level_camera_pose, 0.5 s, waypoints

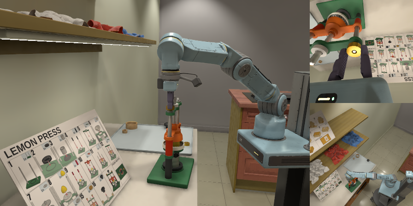R 55 191 825, 1 100 -1, -18 -1 -98, 29. Base. Camera 495, 0 22 98, 100 -1 0
R514548456501600499482499402029 B500500500

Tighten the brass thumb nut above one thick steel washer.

R510548459501600499404501470024
